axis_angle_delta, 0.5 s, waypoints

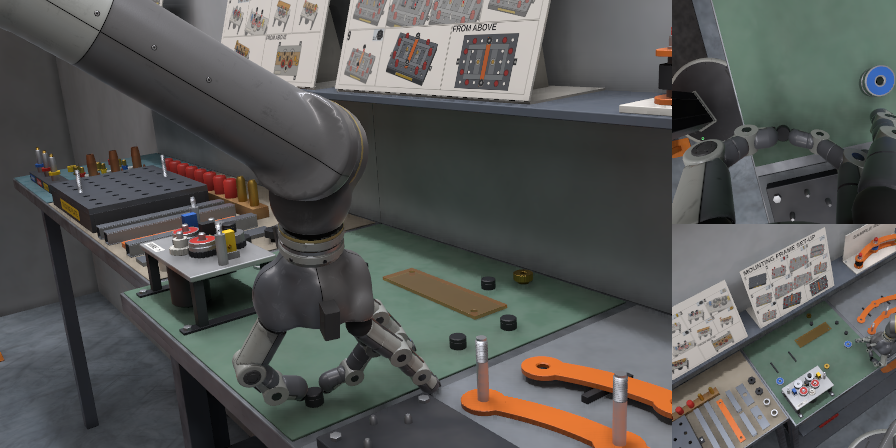R 389 -289 16, 17 23 -96, 81 -59 0, 12, tips 0 -20 158, 30 114 165, 0 16 160, -30 116 164. Base. Camera -132 -750 388, 76 60 -27, 60 -80 -9

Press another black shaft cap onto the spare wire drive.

position: 0.6 0.8 1.7; rotation: 0.72 0.56 -0.42 0.1; gripper: 0.0; thumb: 0.0 0.9 -0.5; index: 0.0 -1.5 1.0; middle: 0.0 -1.4 -0.7; ring: 0.0 -1.6 1.0
